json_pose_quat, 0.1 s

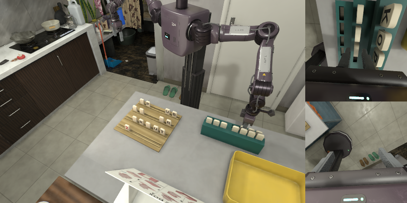R 354 -369 390, 0 0 -100, 0 -100 0, 110. L 78 630 106, 0 0 -100, 88 47 0, 28. Base. Camera 826 894 943, -36 -63 -69, -83 55 -6
{"right": {"position": [0.354, -0.369, 0.390], "rotation": [0.000, 1.000, 0.000, -0.001], "gripper": 0.110}, "left": {"position": [0.078, 0.630, 0.106], "rotation": [0.001, 0.514, 0.858, -0.002], "gripper": 0.028}, "base": [0.000, 0.000, 0.000]}

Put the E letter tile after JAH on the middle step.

{"left": {"position": [0.080, 0.627, 0.135]}}
